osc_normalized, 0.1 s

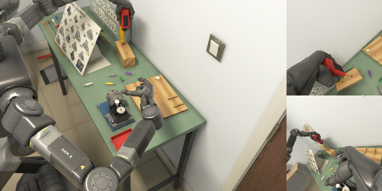R 449 -154 241, -33 91 -26, 94 34 -1, 60, tips 15 -4 125, 15 98 125, 6 44 74, -10 40 66, -22 39 59. L 627 255 295, 0 0 -100, -99 17 0, 36, tips 16 -20 124, 21 -71 125, 4 -71 125, -13 -68 121, -27 -67 109. Base. Camera 84 -839 992, 36 59 -72, 86 -50 3

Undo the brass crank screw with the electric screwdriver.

[0.000, 0.000, 0.000, 0.000, 0.000, 0.000, -0.25, 0.000, 0.000, 0.000, 0.000, 0.000, 0.000, 0.000, 0.000, 0.000, 0.000, 0.000, 0.000, 0.000, 0.000, 0.000, -0.081, -0.034, 0.107, 0.000, 0.003, 0.015, 0.56, 0.000, 0.000, 0.000, 0.000, 0.000, 0.000, 0.000, 0.000, 0.000, 0.000, 0.000, 0.000, 0.000, 0.000, 0.000, 0.000, 0.000, 0.000]
